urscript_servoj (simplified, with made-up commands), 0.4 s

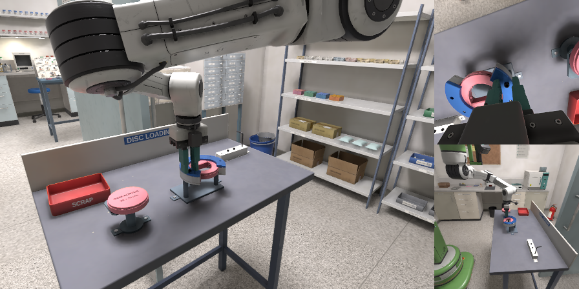R joints -71 80 111 116 -72 -76 137, 668 74 118, 0 0 -100, 11 99 0, 22. Torso joints 569. Base. Camera 123 438 441, 71 -61 -36, -64 -76 2
servoj([-1.2364, 1.4017, 1.9368, 2.0210, -1.2515, -1.3252, 2.3964])
rq_move(195)
set_torso([0.569])
set_base([0.000, 0.000, 0.0000])

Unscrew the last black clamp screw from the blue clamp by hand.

servoj([-1.2387, 1.4028, 1.9365, 2.0244, -1.2517, -1.3257, 2.3956])
rq_move(255)
set_base([0.000, 0.000, 0.0001])
